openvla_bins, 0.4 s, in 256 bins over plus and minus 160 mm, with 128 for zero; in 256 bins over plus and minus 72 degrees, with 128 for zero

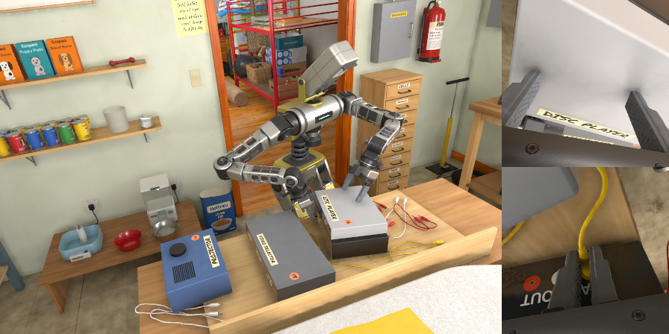R 252 201 1388, 44 78 44, -7 -46 88, 11. L 397 102 1321, -36 88 29, 31 41 -86, 88. Base. Camera 897, -10 -88 -47

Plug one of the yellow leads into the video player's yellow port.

120 130 128 128 128 128 0 132 127 128 128 128 128 205 128 128 128
